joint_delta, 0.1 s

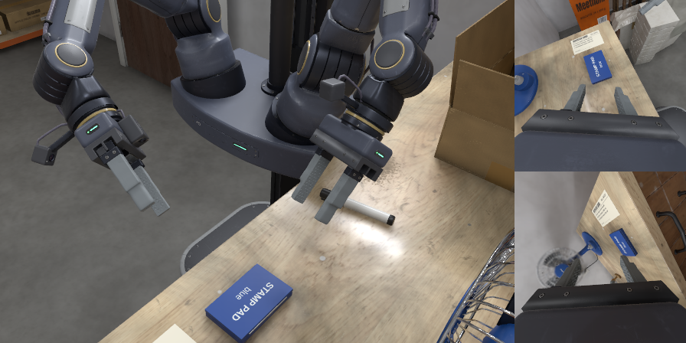R joints -24 60 17 60 27 40 45, 558 261 1065, 8 86 -51, -53 -40 -75, 74. L joints 37 -9 -5 122 36 32 79, 388 401 1032, 67 -10 -73, -37 -90 -22, 54. Torso joints 501. Camera 822 676 1512, -58 -51 -64, -66 75 1

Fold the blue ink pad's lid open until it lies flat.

R471593505399480472444500 L481550514510531418478500
